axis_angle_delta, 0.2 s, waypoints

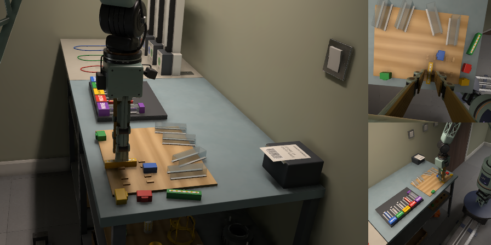R 606 -159 922, 0 0 -100, -96 -29 0, 36. Base. Camera -332 -293 1438, 91 -2 -41, 1 -100 9

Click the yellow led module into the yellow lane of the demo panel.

position: 0.0 -0.1 -0.3; rotation: 0.61 0.78 -0.11 0.3
base: 0.0 0.0 0.0
